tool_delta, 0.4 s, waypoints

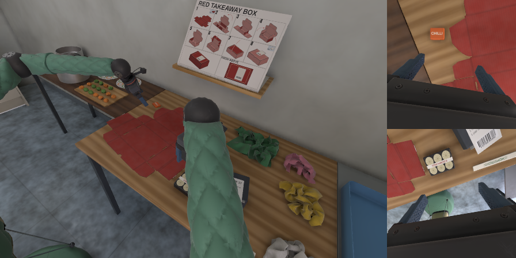R 38 459 330, 0 100 0, 75 0 -66, 110. L -240 553 867, 34 90 28, 41 12 -90, 110. Base. Camera 1475, 5 66 75, 100 -8 0

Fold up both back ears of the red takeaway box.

R500500500 L468496478498461461500 B500500500
